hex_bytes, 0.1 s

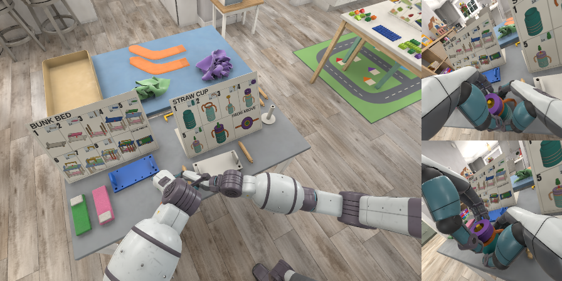R -144 846 259, -72 50 -48, -55 1 83, 52, tips 22 19 153, 30 91 155, 7 92 155. L -144 782 258, 1 100 1, 75 -1 -66, 69, tips 22 -13 153, 30 -102 155, 5 -102 155. Camera 896, 1 85 53, 100 -1 0

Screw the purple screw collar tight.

800800800800800800AEC8008008008008008008008008007F97F78048047F75386CD800800800800800800800800800
